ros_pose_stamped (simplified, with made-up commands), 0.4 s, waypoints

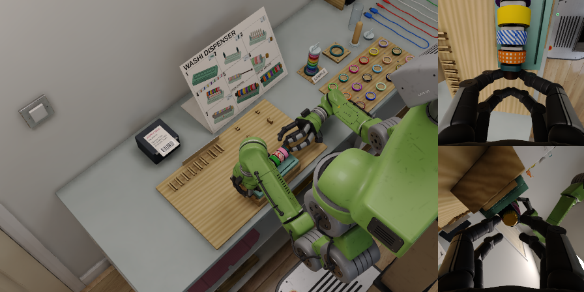R 432 -68 114, -1 100 0, -80 -1 59, 32, tips 18 -24 146, 18 23 146, -18 22 146, -18 -22 146. L 417 152 104, 14 0 -99, -99 -1 -14, 19, tips 19 17 145, 18 -18 145, -18 -4 145, -18 5 145. Base. Camera -86 640 1462, 42 -33 -84, -68 -74 -5
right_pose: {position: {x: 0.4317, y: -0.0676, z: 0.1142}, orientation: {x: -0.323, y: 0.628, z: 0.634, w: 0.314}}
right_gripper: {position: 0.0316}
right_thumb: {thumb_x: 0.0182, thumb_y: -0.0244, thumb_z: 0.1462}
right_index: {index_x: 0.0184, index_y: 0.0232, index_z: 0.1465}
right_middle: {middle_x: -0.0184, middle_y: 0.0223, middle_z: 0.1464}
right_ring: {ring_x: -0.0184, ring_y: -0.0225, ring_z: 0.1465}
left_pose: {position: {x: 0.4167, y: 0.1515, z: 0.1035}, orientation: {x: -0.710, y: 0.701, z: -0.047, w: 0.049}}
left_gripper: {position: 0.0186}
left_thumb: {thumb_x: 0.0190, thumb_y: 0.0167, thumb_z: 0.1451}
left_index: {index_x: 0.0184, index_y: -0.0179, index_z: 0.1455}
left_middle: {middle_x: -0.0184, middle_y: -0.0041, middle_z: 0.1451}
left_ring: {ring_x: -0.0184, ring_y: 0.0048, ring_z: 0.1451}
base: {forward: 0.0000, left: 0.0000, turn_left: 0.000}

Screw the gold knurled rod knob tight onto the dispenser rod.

right_pose: {position: {x: 0.4278, y: -0.0689, z: 0.1152}, orientation: {x: -0.386, y: 0.591, z: 0.599, w: 0.378}}
right_gripper: {position: 0.0349}
right_thumb: {thumb_x: 0.0191, thumb_y: -0.0282, thumb_z: 0.1471}
right_index: {index_x: 0.0184, index_y: 0.0230, index_z: 0.1467}
right_middle: {middle_x: -0.0184, middle_y: 0.0230, middle_z: 0.1462}
right_ring: {ring_x: -0.0184, ring_y: -0.0232, ring_z: 0.1463}
left_pose: {position: {x: 0.4168, y: 0.1516, z: 0.1036}, orientation: {x: -0.711, y: 0.700, z: -0.047, w: 0.050}}
left_gripper: {position: 0.0038}
left_thumb: {thumb_x: 0.0189, thumb_y: -0.0116, thumb_z: 0.1303}
left_index: {index_x: 0.0174, index_y: 0.0278, index_z: 0.1123}
left_middle: {middle_x: -0.0184, middle_y: 0.0379, middle_z: 0.1101}
left_ring: {ring_x: -0.0184, ring_y: -0.0372, ring_z: 0.1101}
